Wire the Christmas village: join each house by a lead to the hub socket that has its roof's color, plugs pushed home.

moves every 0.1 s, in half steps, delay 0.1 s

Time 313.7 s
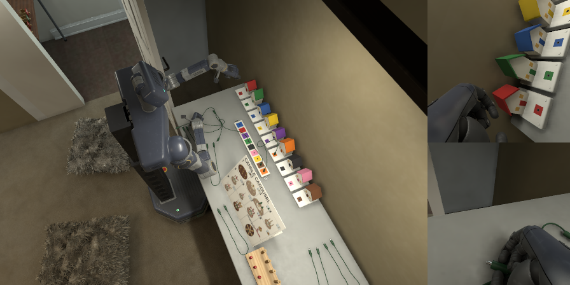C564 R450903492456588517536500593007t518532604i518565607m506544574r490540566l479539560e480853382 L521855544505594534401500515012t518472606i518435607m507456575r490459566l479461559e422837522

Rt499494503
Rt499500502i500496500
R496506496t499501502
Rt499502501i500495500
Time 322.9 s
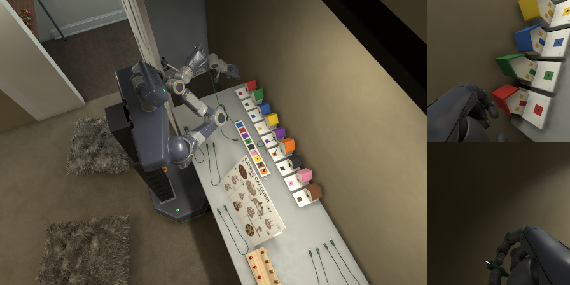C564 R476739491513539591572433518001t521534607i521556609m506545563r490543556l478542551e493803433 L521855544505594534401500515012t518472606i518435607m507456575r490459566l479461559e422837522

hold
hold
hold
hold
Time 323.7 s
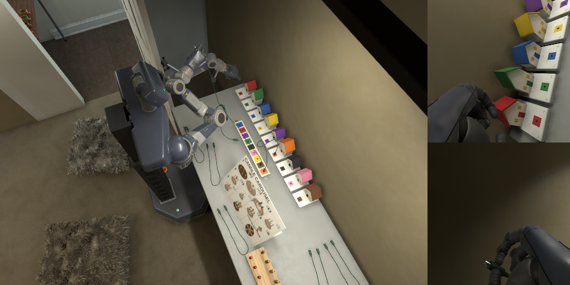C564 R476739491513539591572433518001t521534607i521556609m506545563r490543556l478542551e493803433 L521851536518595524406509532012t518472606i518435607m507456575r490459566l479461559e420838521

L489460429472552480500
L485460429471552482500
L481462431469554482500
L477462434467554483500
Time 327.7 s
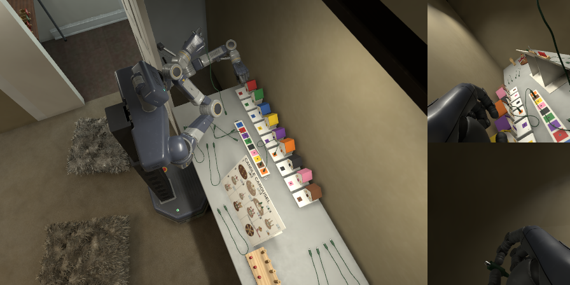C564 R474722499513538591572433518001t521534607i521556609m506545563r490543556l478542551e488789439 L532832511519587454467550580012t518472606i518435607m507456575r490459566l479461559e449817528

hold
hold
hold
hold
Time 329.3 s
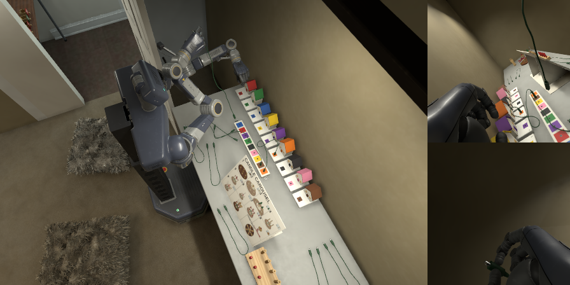C564 R474721498513539591572433518001t521534607i521556609m506545563r490543556l478542551e489788439 L532831511519587453467550580012t518472606i518435607m507456575r490459566l479461559e449816528

R498496496 L498496496
Rt501511495i499490494e500490500 L498496498e504488500
R498498496t499507496i498493495 L498496498
R500498496t499505497i499495497 L500498496
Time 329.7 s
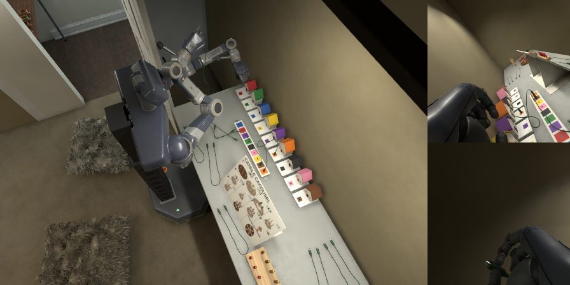C564 R474721499513538591572433518001t521534607i519555608m506545563r490543556l478542551e489787439 L532830511519587454467550580012t518472606i518435607m507456575r490459566l479461559e449815528

R500496496i501496498 L500498496
R500494496t499506497 L500494496
R498496496e500488500 L498494496e504486502
R498496496 L498494498
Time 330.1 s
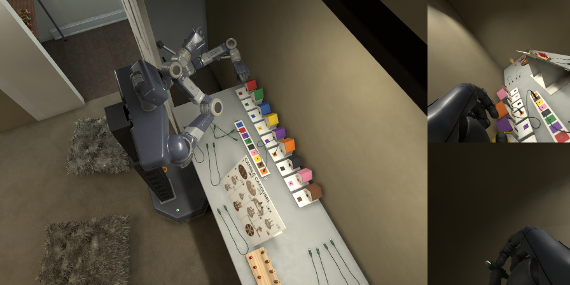C564 R474719499513539591572433518002t520534607i519556608m506545563r490543556l478542551e489785439 L532829511519587453467550580012t518472606i518435607m507456575r490459566l479461559e449814528

R498496496 L498496498
R498498496 L498496496
R498496496e500488500 L498494496e504488500
R498494496 L498494498e504486500
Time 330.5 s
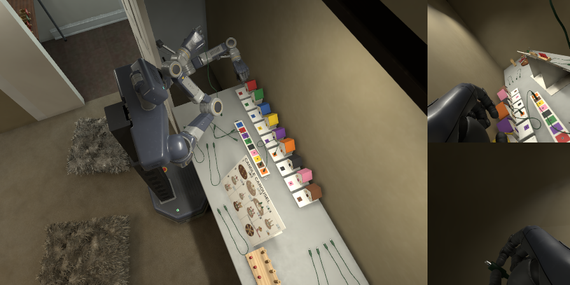C564 R474718499513539591572433518002t520534607i519556608m506545563r490543556l478542551e488784439 L532828511519587454467550580012t518472606i518435607m507456575r490459566l479461559e449813528

R498494494 L500496496e504486500
R500496496 L500496496
R500494496 L498494496
R500494496e500488500 L498494498e504488502
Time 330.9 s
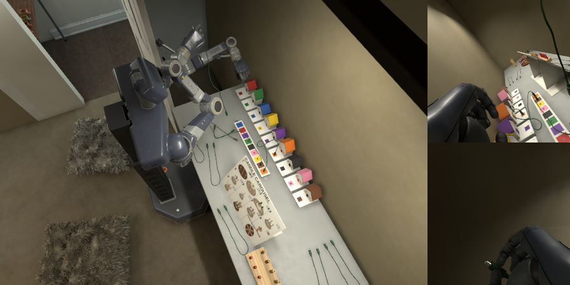C564 R474717499513539591572433518002t520534607i519556608m506545563r490543556l478542551e489783439 L532827511519587454467550580012t518472606i518435607m507456575r490459566l479461559e449812528

R498494496e500486500 L498492498e504484502
R498494496 L498492496e504484502
R498494496 L498494496e504488500
R498494494 L500494496e506488500
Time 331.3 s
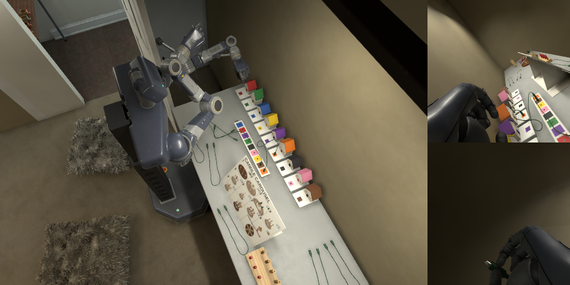C564 R474715499513539591572433518002t520534607i519556608m506545563r490543556l478542551e489781439 L532825511519587454467550580012t518472606i518435607m507456575r490459566l479461559e449809528

R498494496 L500494496e506486502
R500494496 L498492498e504486502
R498492496 L498492498e504486502
R498492496t499506497 L498492496e504488502
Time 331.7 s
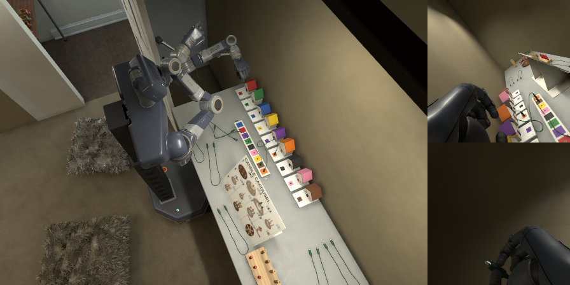C564 R474713499513539591572433518002t520534607i519556608m506545563r490543556l478542551e489780439 L532823511519587453467550580012t518472606i518435607m507456575r490459566l479461559e449808528

R498492496 L498492496e504486502
R498492496 L498492496e504486502
R498492494 L500492496e506486500
R500494496 L500492496e506486500
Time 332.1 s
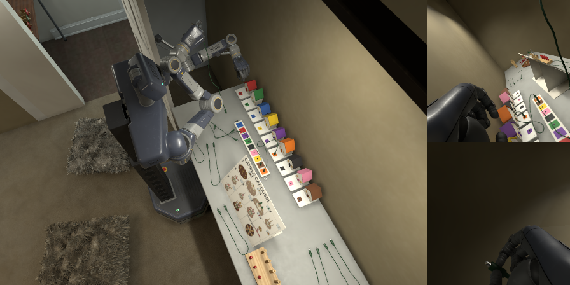C564 R474711499513539591572433518002t519534607i519556609m506545563r490543556l478542551e489778439 L532821511519587454467550580012t518472606i518435607m507456575r490459566l479461559e449806528

R500492496 L498492498e504484502
R498492496 L498492498e504486502
R498492496 L498490498e504486502
R498492496 L498490496e504484502
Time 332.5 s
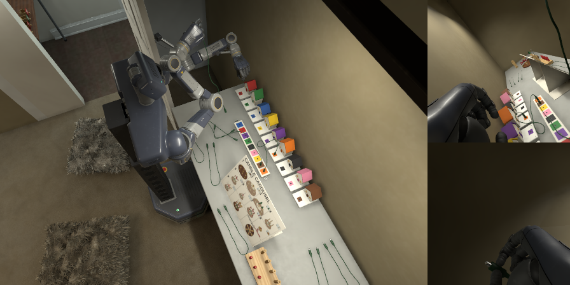C564 R474710499513539591572433518002t519534607i519556609m506545563r490543556l478542551e489776439 L532819511519587453467550580012t518472606i518435607m507456575r490459566l479461559e449804528

R498490494 L498490496e504486500
R498492494 L500492496e506486500
R500492496 L500492496e506484500
R500492496 L498490496e504484502
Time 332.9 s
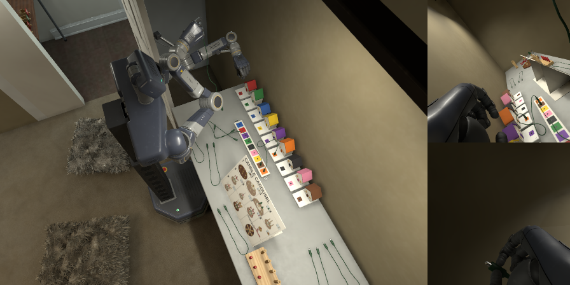C564 R474707499513539591572433518002t519534607i519556609m506545563r490543556l478542551e489773439 L532817511519587454467550580012t518472606i518435607m507456575r490459566l479461559e449802528

R498490496 L498490496e504484502
R498490496 L498490498e504484502
R498490496 L498490498e504484502
R498492496 L498490496e504484502
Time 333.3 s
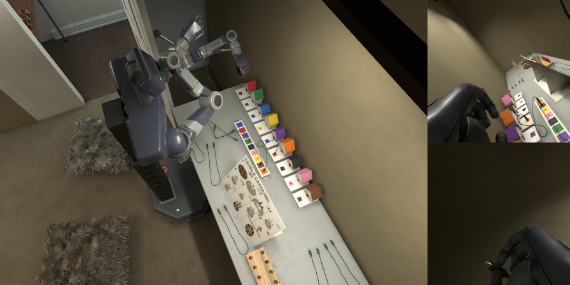C564 R474705499513539591572433518002t519534607i519556609m506545563r490543556l478542551e489771439 L532815511519586453467550580012t518472606i518435607m507456575r490459566l479461559e449799528

R498492496 L500490496e504484500
R498490496 L500490496e506484500
R500490494 L498490496e504484502
R500490494 L498490496e504484502
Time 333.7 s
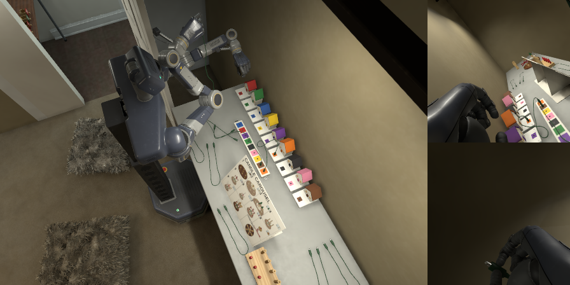C564 R474703499513538591572433518002t519534607i519556609m506545563r490543556l478542551e489769439 L532813511519587453467550580012t518472606i518435607m507456575r490459566l479461559e449797528

R498490496 L498490498e504484502
R498490496 L498490496e506484502
R498490496 L498490496e504486500
R498490496 L498490496e504486500
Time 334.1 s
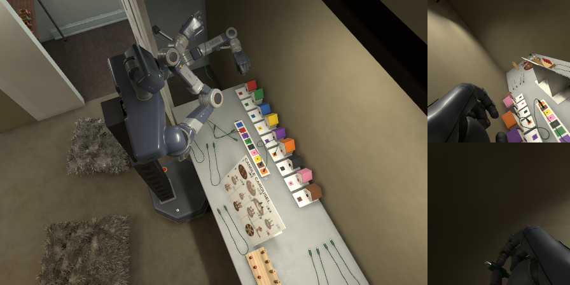C564 R474700499513538591572433518002t519534607i519556609m506545563r490543556l478542551e489766439 L532810511519587454467550580012t518472606i518435607m507456575r490459566l479461559e449795528

R498490496 L500490496e506482502
R498490496 L500488498e506480502
R500492496 L498488498e504482502
R500492496 L498490496e504484502
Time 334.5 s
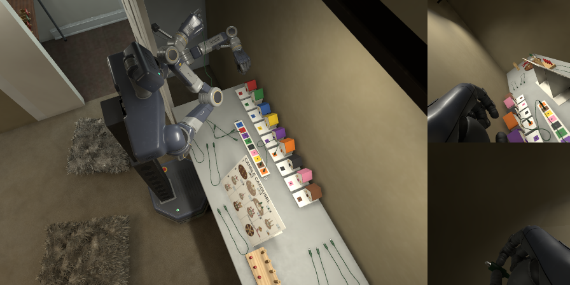C564 R474698499513539591572433518002t519534607i519556609m506545563r490543556l478542551e489764439 L532808511519587454467550580012t518472606i518435607m507456575r490459566l479461559e449792528

R498490494 L498490496e504486500
R498488494 L498490496e504484500
R498490496 L498490496e504482502
R498490496 L498490496e504484502
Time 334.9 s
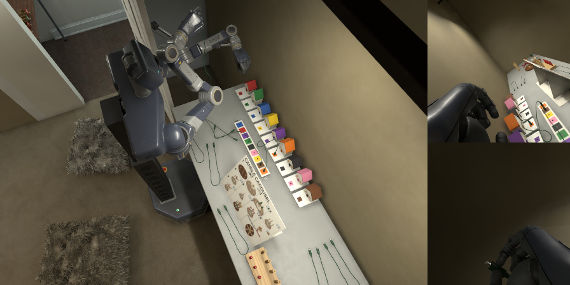C564 R474695499513538591572433518002t519534607i519556609m506545563r490543556l478542551e489761439 L532805511519587453467550580012t518472606i518435607m507456575r490459566l479461559e449790528

R498490496 L500488498e506482502
R498490496 L500488496e506482502
R500490496t499506497i501495497 L498490496e504484500
R500490494 L498490496e504484500
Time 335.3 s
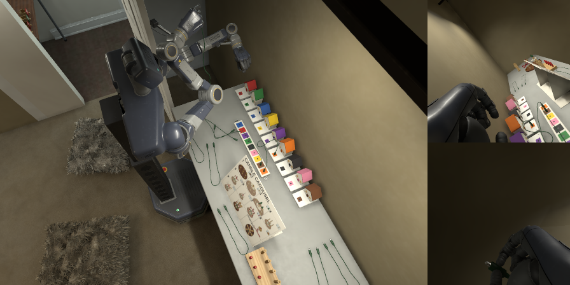C564 R474693499513539591572433518002t519534607i519556609m506545563r490543556l478542551e489759439 L532803511519587454467550580012t518472606i518435607m507456575r490459566l479461559e449787528

R498490494 L498490496e504484502
R498490496 L498490496e504484502
R498490496 L498490498e504484502
R498490496 L498488498e506482502
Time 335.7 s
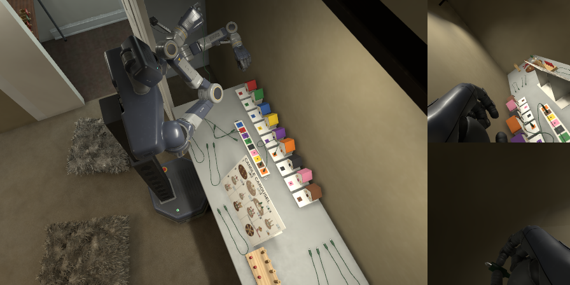C564 R474691499513539591572433518002t518534607i519556609m506545563r490543556l478542551e489757439 L532800511519587454467550580012t518472606i518435607m507456575r490459566l479461559e449785528

R498490496 L498490496e506484502
R498490496 L500490496e506484500
R498492494 L500490496e504484500
R500490494 L498490496e504482502
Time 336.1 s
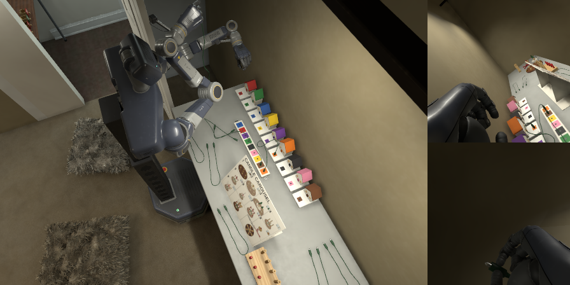C564 R474688499513538591572433518002t518534607i519556609m506545563r490543556l478542551e489754439 L532798511519587453467550580012t518472606i518435607m507456575r490459566l479461559e449783528

R500490496 L498490496e504484502
R498490496 L498490496e504484502
R498492496 L498490496e504484502
R498492496 L498490496e504486500
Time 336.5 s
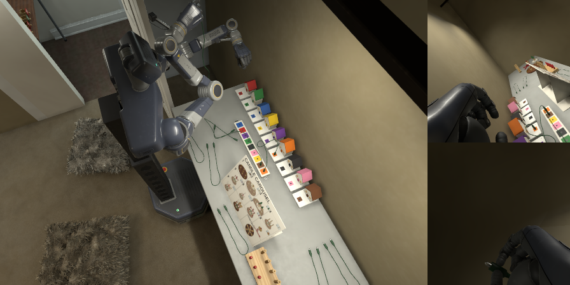C564 R474686499513539591572433518002t518534607i519556609m506545563r490543556l478542551e489752439 L532796511519587453467550580012t518472606i518435607m507456575r490459566l479461559e449780528

R498492496 L498490496e506484502
R498490494 L500490496e506482502
R498490494 L500490498e506484500
R500490496 L498492496e504484502
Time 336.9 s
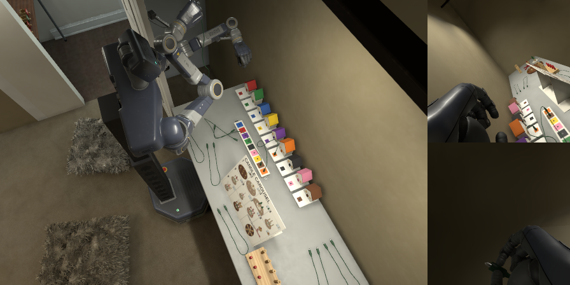C564 R474684498513538591572433518002t518534607i519556609m506545563r490543556l478542551e489750439 L532793511519587454467550580012t518472606i518435607m507456575r490459566l479461559e449778528

R500492496 L498492496e504484502
R498492496 L498490496e504484502
R498492496 L498490496e506486500
R498492496 L498490496e506486500
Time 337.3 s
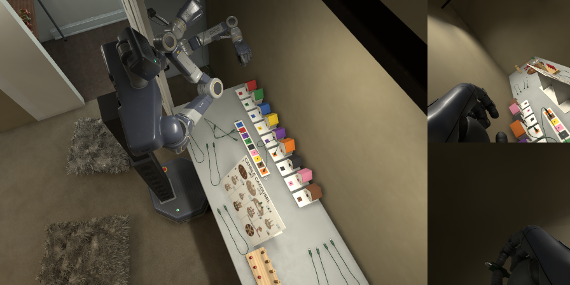C564 R474681499513539591572433518001t518534607i519556609m506545563r490543556l478542551e489748439 L532791511519587454467550580012t518472606i518435607m507456575r490459566l479461559e449776528

R498492494 L498492496e506486502
R498492494 L498492496e504484504
R498492496 L498492498e504484502
R498492496 L498490498e506484502
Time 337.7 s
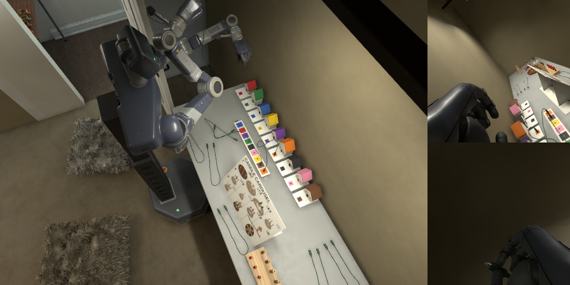C564 R474679499513538591572433518001t518534607i519556609m506545563r490543556l478542551e489746439 L532789511519587454467550580012t518472606i518435607m507456575r490459566l479461559e449774528

R498492496 L498492496e506488500
R500492494 L500492496e506486500
R500492494 L500492494e504484502
R500494496 L498492496e504486502
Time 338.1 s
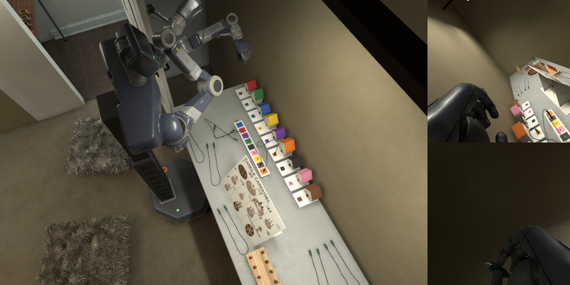C564 R474678499513538591572433518001t518534607i519556609m506545563r490543556l478542551e489744439 L532787511519586453467550580012t518472606i518435607m507456575r490459566l479461559e449772528

R498494496 L498492496e504488502
R498494496 L498494496e504486502
R498492496 L498492498e504486500
R498492494 L498494498e506488500
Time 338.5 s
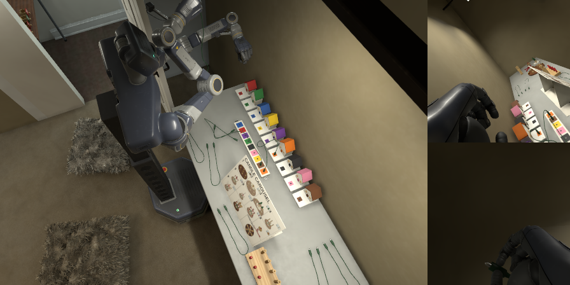C564 R474676499513539591572433518001t518534607i519556609m506545563r490543556l478542551e489742439 L532786511519587454467550580012t518472606i518435607m507456575r490459566l479461559e449770528

R498494494 L498494494e506488502
R498494496 L498492494e504486502
R498494496 L498492496
R498494496 L498494498
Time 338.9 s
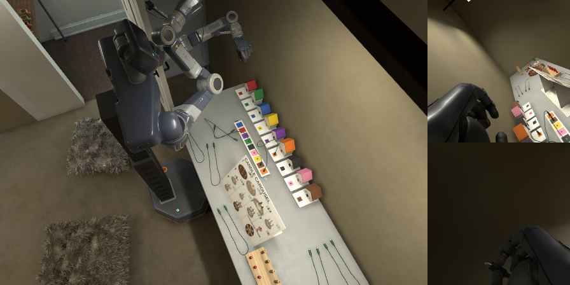C564 R474674499513538591572433518001t518534607i519556609m506545563r490543556l478542551e489740439 L532784511519587454467550580012t518472606i518435607m507456575r490459566l479461559e449769528

R498494496e500488500 L500494498e506486502
R498494494 L500494496e506486500
R500496494 L498496496e504488500
R500498494 L498496496e504490500
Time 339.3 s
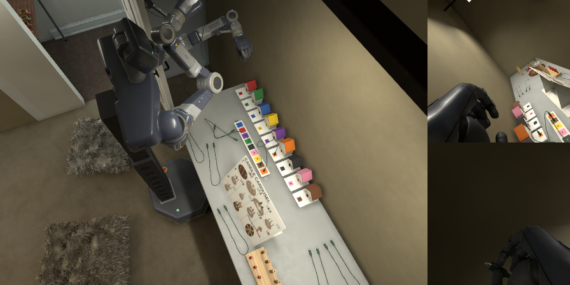C564 R474673499513539591572433518001t518534607i519556609m506545563r490543556l478542551e489739439 L532783511519587454467550580012t518472606i518435607m507456575r490459566l479461559e449767528

R498496496 L498494496e504488502
R498496496 L498494496e504488502
R498494496 L498494496e504488502
L498496496
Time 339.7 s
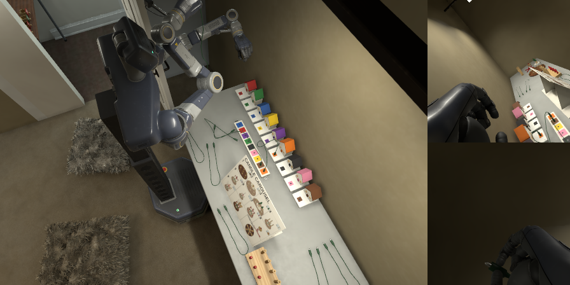C564 R474672499513539591572433518001t518534607i519556609m506545563r490543556l478542551e489738439 L532781511519587454467550580012t518472606i518435607m507456575r490459566l479461559e449766528

R498496494 L498496496
R498496494 L500496496
R498496496e500490500 L500496496e506486500
R500498496 L498496496
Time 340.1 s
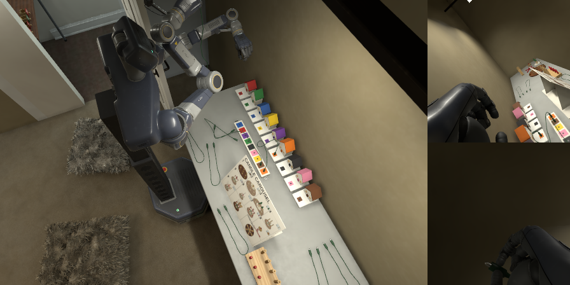C564 R474671499513539591572433518001t518534607i519556609m506545563r490543556l478542551e488737439 L532780511519587453467550580012t518472606i518435607m507456575r490459566l479461559e449765528

R498498496
R498498496 L498498496
R498496494
L498496496
